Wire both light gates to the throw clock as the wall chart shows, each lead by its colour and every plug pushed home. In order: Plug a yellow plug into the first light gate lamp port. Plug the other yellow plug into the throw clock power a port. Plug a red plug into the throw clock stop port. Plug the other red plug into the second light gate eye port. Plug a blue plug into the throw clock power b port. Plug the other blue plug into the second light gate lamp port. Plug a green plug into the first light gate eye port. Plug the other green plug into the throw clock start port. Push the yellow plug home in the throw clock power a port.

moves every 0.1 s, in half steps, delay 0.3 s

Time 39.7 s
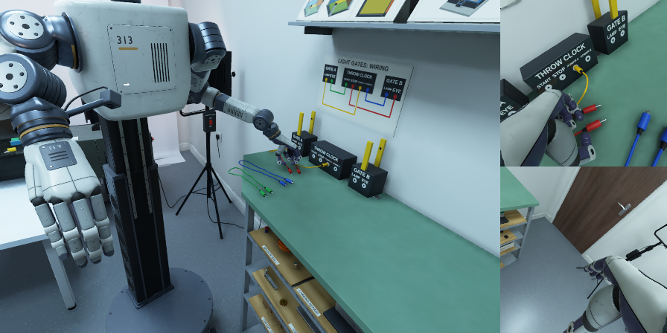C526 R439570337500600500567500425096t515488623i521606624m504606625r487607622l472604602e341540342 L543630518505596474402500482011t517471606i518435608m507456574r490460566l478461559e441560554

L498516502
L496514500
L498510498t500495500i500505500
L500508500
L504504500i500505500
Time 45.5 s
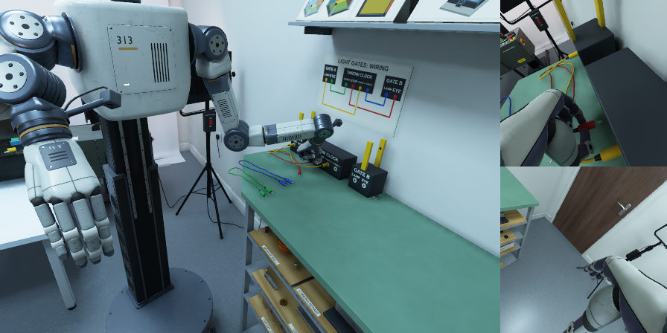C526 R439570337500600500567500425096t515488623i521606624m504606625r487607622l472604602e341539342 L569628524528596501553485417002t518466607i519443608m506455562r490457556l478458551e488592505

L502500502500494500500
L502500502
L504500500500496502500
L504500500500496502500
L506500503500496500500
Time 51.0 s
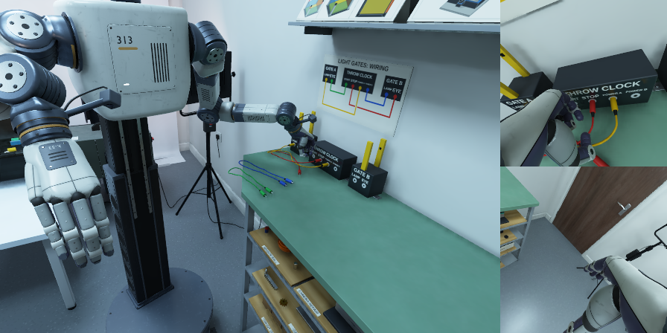C526 R439570337500600500567500425096t515488623i521606624m504606625r487607622l472604602e341539342 L563620524516596476430494429011t517471606i517435608m506457574r490460566l479461560e458578542

L484514498502568496500e508428555
L484514498502566496500e510448537
L486512496502562496500e512466522
L490510499502550496500e511480513
L492506499502536498500e509490507
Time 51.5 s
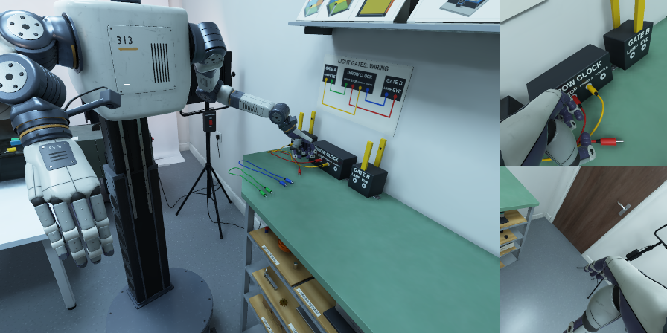C526 R439570337500600500567500425096t515488623i521606624m504606625r487607622l472604602e341540342 L558623523504596472402498480011t517471606i517435608m506457574r490460566l479461560e456560558

L496504500
L498502500500508500500
L500500500
L500500500
hold
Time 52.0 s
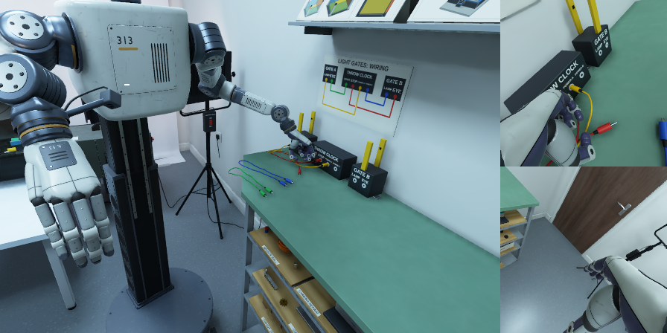C526 R439570337500600500567500425096t515488623i521606624m504606625r487607622l472604602e341540342 L556625522497596474401500512011t517471606i517435608m506457574r490460566l479461560e458555562

L499508492500500498500e493516489
L498522480499502494500e483542472
L495532471499502492500e478552463
L495536471499502492500e484544468
L498530480501502494500
L499528488
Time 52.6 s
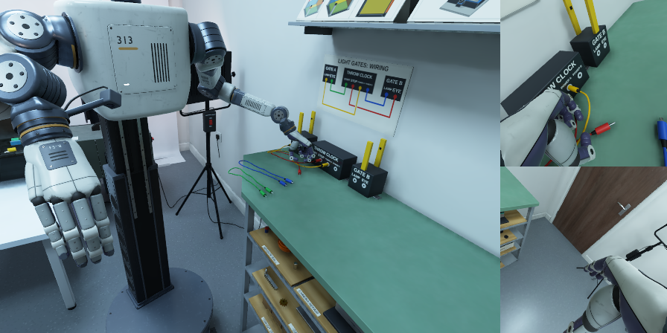C526 R439570337500600500567500425096t515488623i521606624m504606625r487607622l472604602e341539342 L556627521498596474401502513011t517471606i517435608m506457574r490460566l479461560e457558560

L500524496
L498526500
L498520500i500501500
L498512500
hold
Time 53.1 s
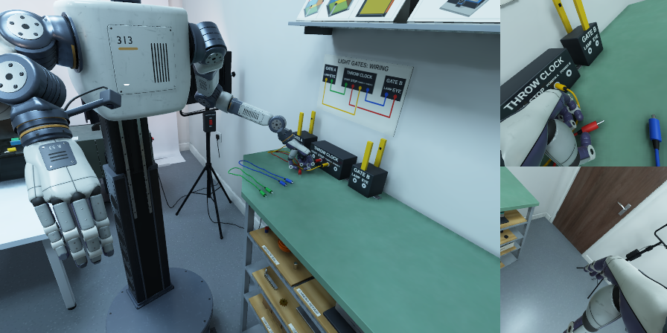C526 R439570337500600500567500425096t515488623i521606624m504606625r487607622l472604602e341540342 L555635516502596474401506514011t517471606i517434608m506457574r490460566l479461560e455565554

L498504500500500500500
Lt501496500i501506499
Li501506500
hold
Li501505500
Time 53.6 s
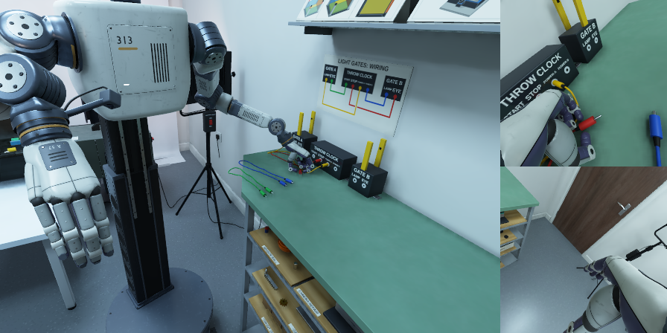C526 R439570337500600500567500425096t515488623i521606624m504606625r487607622l472604602e341540342 L555636516502596474401506514011t517471606i517434608m506457574r490460566l479461560e455565554

Lt500499500i501506499
Lt499502500i500506499
Lt500501500i500501499
Lt500496498i501505497m500500499r500500499l500500499
Lt501491497i502508496m500500497r500500497l500500497
